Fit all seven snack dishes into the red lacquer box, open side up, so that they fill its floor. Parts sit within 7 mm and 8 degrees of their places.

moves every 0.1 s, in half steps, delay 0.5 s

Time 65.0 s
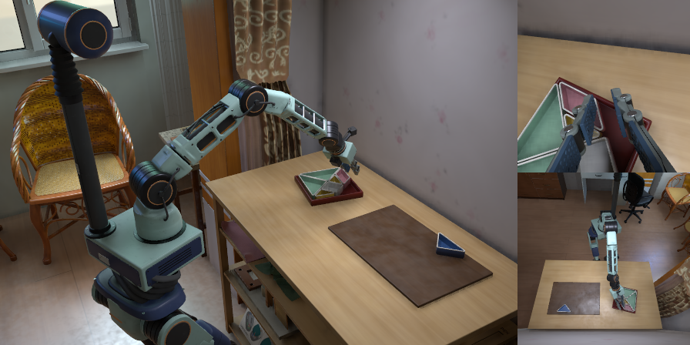C528 R579727678539575553580500440026e489627603

R545504403500536498500
R545504399500536498500e502504502
R543506403500534500500e501510510
R545506399498536498500e501516522
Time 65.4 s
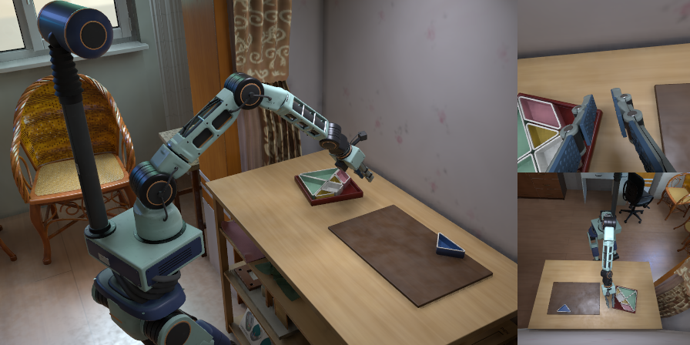C528 R588725657551575542562501422026e488621598

R547504401498536498500
R547504401498536498500
R547504401500536498500
R547504401500536498500
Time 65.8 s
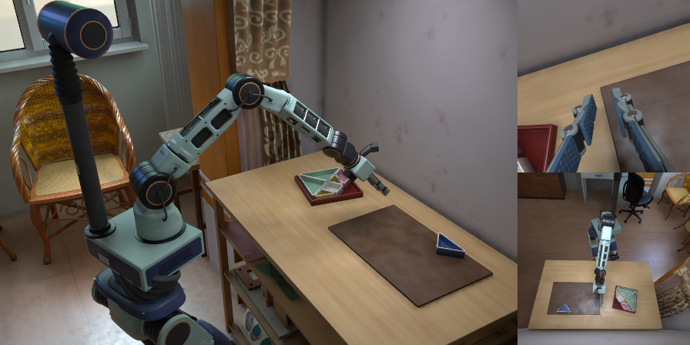C528 R598726636561574527540501408026e488621597

R547504403498536498500
R545504405498536496500
R544504407498534496500
R544502407498532498500
